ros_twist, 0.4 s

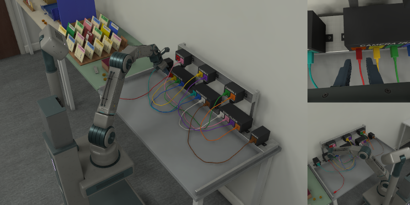R 665 305 96, 50 0 -87, 2 -100 1, 29. Base. Camera -367 -1210 1279, 41 67 -62, 84 -54 -2

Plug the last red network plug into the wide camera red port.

twist: {linear: {x: -0.133, y: 0.022, z: 0.059}, angular: {x: 0.01, y: -0.01, z: 0.51}}
gripper: {position: 0.029}
cmd_vel: {linear: {x: 0.000, y: 0.000}, angular: {z: 0.000}}
